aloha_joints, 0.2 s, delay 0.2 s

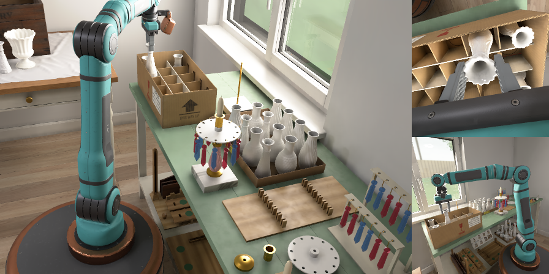R joints -47 5 89 0 86 58, 503 474 248, 0 0 -100, 18 98 0, 41. Base. Camera -269 -1169 962, 47 69 -55, 85 -53 6
[-0.821, 0.084, 1.558, -0.004, 1.496, 1.004, 0.38, 0.000, 0.000, 0.000]

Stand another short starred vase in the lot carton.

[-0.817, 0.095, 1.690, -0.003, 1.355, 1.001, 0.29, 0.000, 0.000, 0.000]
